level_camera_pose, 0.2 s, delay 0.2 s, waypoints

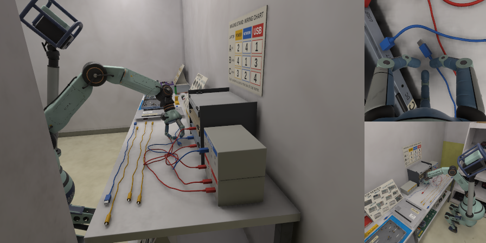R -36 422 1037, 29 87 -41, -51 50 70, 21, tips 0 -19 133, 16 9 133, -16 9 132. Base. Camera 448, -2 31 95, 100 6 0
R491605509529587459449550570021t500500500i500500500m500500500 B500500500

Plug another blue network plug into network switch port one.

R490606508525587457456550575013t500503499i496498498m503498499
